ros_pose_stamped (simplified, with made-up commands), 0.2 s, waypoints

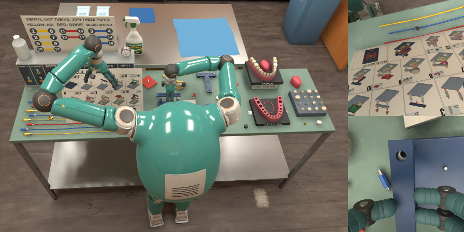R 359 -24 86, 16 -3 -99, -98 13 -16, 16, tips 0 -18 129, 12 16 130, -12 16 130. L 290 328 306, -1 0 -100, 35 94 0, 126, tips 0 75 145, 12 -74 147, -12 -74 147. Base. Camera -715 210 1387, 57 -15 -81, -17 -98 6
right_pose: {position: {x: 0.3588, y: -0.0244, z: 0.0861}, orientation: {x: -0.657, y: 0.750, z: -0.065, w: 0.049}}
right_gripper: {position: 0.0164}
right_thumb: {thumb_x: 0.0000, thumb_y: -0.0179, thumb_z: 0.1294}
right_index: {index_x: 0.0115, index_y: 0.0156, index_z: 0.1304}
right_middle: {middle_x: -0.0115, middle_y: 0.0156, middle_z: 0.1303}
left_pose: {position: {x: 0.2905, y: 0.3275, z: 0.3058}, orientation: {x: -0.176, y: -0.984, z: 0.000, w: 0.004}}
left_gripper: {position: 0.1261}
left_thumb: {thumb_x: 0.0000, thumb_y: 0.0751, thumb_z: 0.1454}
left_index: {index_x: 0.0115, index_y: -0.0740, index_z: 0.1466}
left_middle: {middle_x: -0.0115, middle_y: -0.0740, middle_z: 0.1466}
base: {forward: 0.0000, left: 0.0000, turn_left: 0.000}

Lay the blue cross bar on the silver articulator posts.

right_pose: {position: {x: 0.3588, y: -0.0243, z: 0.0853}, orientation: {x: -0.657, y: 0.750, z: -0.062, w: 0.048}}
right_gripper: {position: 0.0023}
right_thumb: {thumb_x: 0.0000, thumb_y: -0.0103, thumb_z: 0.1251}
right_index: {index_x: 0.0115, index_y: 0.0090, index_z: 0.1271}
right_middle: {middle_x: -0.0115, middle_y: 0.0096, middle_z: 0.1273}
left_pose: {position: {x: 0.2906, y: 0.3278, z: 0.3058}, orientation: {x: -0.181, y: -0.983, z: 0.000, w: 0.004}}
base: {forward: -0.0001, left: -0.0001, turn_left: 0.000}
